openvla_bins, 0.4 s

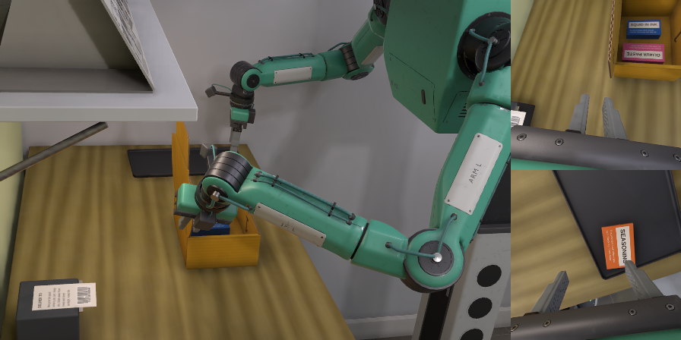R -64 -75 1960, -18 90 40, -4 -42 91, 81. L -130 108 1343, -39 46 80, 92 21 33, 20. Base. Camera 862, 9 -90 -42

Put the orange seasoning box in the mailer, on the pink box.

131 121 158 128 133 129 187 128 128 128 128 128 128 46 128 128 128
